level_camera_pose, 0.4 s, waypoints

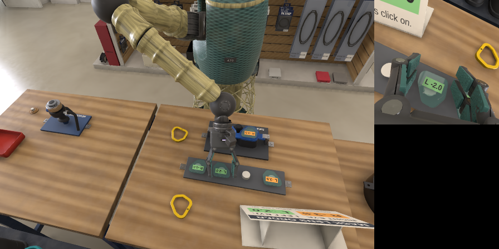R 79 703 387, -3 78 -63, -100 0 5, 69. Camera 758, -5 76 65, 100 6 0
R520676347497578437400500505069

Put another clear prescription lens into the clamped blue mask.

R520676347497577437400500505054
